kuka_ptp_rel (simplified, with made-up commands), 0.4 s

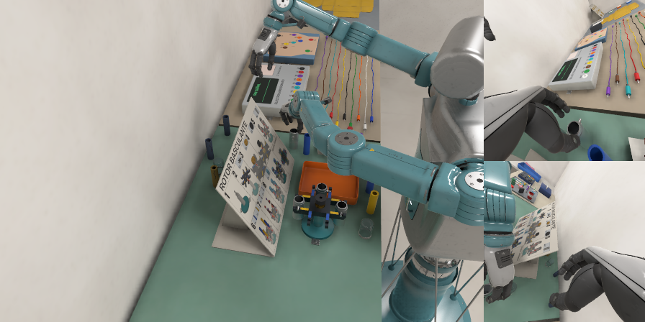R joints 104 31 -57 40 93 -92 -48, 643 -280 301, 0 0 -100, 51 86 0, 37, tips 15 21 125, 24 73 126, 6 73 126. L joints 93 -20 -94 47 76 -46 33, 531 -245 104, -9 -15 -98, -74 68 -4, 45, tips 15 -17 124, 24 -76 126, 7 -77 125. Torso joints 270. Base. Camera 376 916 1020, 22 -70 -68, -97 -25 -6

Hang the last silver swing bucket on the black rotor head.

R: PTP_REL {A1 0.02, A2 -0.05, A3 -0.01, A4 -0.12, A5 -0.01, A6 0.00, A7 -0.06}
L: PTP_REL {A1 -1.21, A2 -0.32, A3 -0.40, A4 -0.88, A5 -0.55, A6 0.84, A7 -0.37}
L: GRIP(39.3)
L: SET_thumb({thumb_x 0.9, thumb_y -5.2, thumb_z -0.5})
L: SET_index({index_x 0.0, index_y 3.0, index_z -0.5})
L: SET_middle({middle_x 0.0, middle_y 2.1, middle_z -0.5})
